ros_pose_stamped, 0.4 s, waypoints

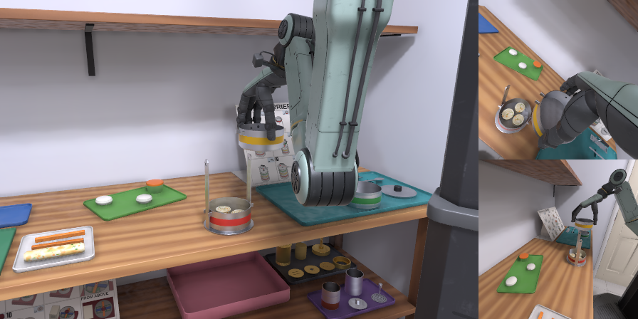R 400 -269 253, 0 0 -100, 91 -41 0, 115, tips 24 -7 149, 27 133 145, 4 122 148, -18 115 146. Base. Camera -114 542 433, 56 -79 -26, -82 -58 1
pose: {position: {x: 0.4002, y: -0.2693, z: 0.2532}, orientation: {x: 0.840, y: 0.543, z: -0.003, w: 0.000}}
gripper: {position: 0.1150}
thumb: {thumb_x: 0.0239, thumb_y: -0.0070, thumb_z: 0.1486}
index: {index_x: 0.0271, index_y: 0.1326, index_z: 0.1454}
middle: {middle_x: 0.0041, middle_y: 0.1216, middle_z: 0.1481}
ring: {ring_x: -0.0179, ring_y: 0.1154, ring_z: 0.1458}
base: {forward: 0.0000, left: 0.0000, turn_left: 0.000}

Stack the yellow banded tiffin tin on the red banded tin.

pose: {position: {x: 0.4506, y: -0.1968, z: 0.2433}, orientation: {x: 0.834, y: 0.552, z: -0.001, w: 0.001}}
gripper: {position: 0.0999}
thumb: {thumb_x: 0.0213, thumb_y: 0.0053, thumb_z: 0.1505}
middle: {middle_x: 0.0050, middle_y: 0.1141, middle_z: 0.1484}
ring: {ring_x: -0.0173, ring_y: 0.1088, ring_z: 0.1465}
